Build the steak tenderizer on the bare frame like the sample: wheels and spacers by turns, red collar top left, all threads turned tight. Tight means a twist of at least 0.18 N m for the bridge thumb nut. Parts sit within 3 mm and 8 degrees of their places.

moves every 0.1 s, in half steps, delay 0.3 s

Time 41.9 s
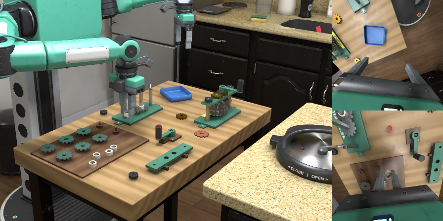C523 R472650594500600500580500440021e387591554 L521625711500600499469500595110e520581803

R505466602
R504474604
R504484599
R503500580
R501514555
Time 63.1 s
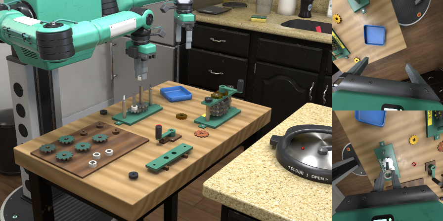C523 R481640644500600500571500430021e423586572 L521625711500600499469500595110e520581803

hold
hold
R497506501
R499514502
R499516502
R500516500
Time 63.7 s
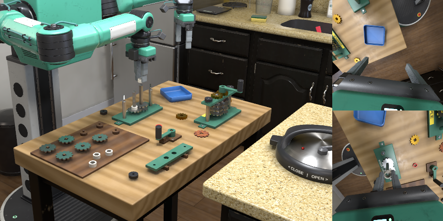C523 R481641644500600500571500430021e423587572 L521625711500600499469501595110e520581803

R498520499
R496530498
R497546501
R497556501502500501504
R497558501
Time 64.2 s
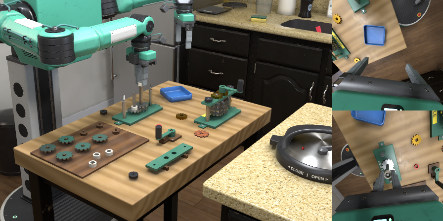C523 R481646644500600499571500430021e423589572 L521625711500600499469501595110e520581803

R497554501
R497538501
R498524499
hold
R498502499
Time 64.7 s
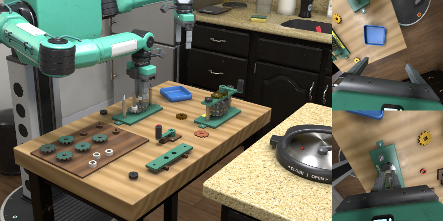C523 R481660644499600500571500430021e423597572 L521625711500600499469500595110e520581803

hold
hold
R497498501501500498510
hold
hold
